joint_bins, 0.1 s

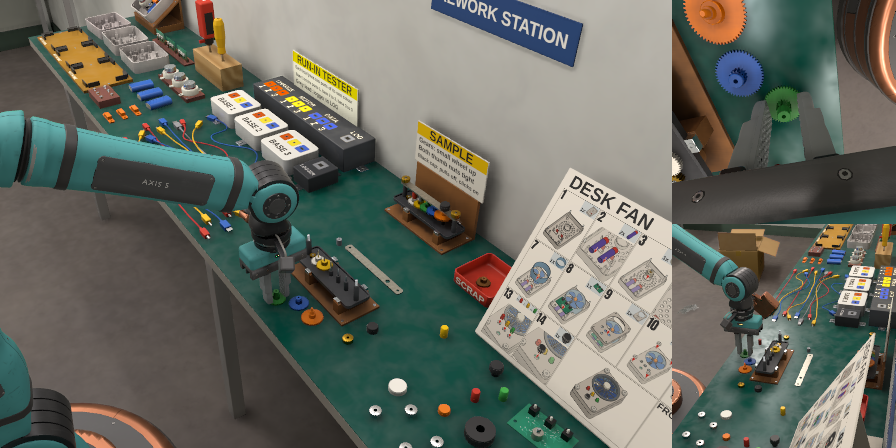R joints 26 -9 124 0 65 -101, 483 -210 817, 0 0 -100, -96 26 0, 24. Camera -124 -869 1639, 61 52 -60, 64 -76 0

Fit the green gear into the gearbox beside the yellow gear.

128 128 128 128 128 128 1
